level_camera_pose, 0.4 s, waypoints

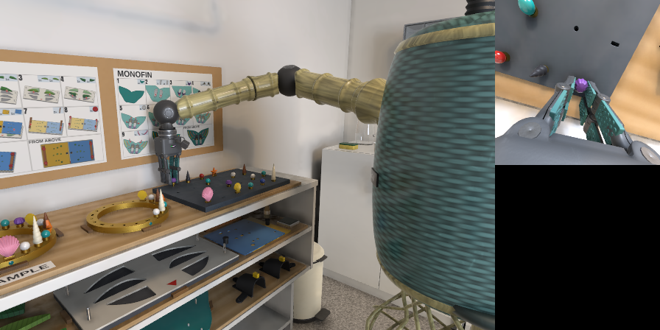R -278 286 1093, 0 100 0, -65 0 -76, 19. Base. Camera 1162, 0 21 98, 100 0 0
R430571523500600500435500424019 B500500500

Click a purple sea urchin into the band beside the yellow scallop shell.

R424560510499600500455500411000
